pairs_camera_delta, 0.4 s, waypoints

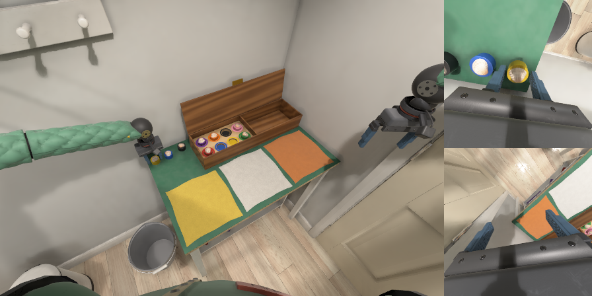R 496 -14 621, 0 64 77, -100 -3 2, 110. L -329 53 979, 0 63 77, -87 38 -31, 51. Base. Head 2 50. Camera 814, 0 -64 -77

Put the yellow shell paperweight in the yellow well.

R: position x=+0 y=+0 z=+0 rotation rx=-0.1 ry=-0.1 rz=+0.1 | L: position x=+1 y=+0 z=+1 | base forward=+0 left=+0 turn_left=+0.0
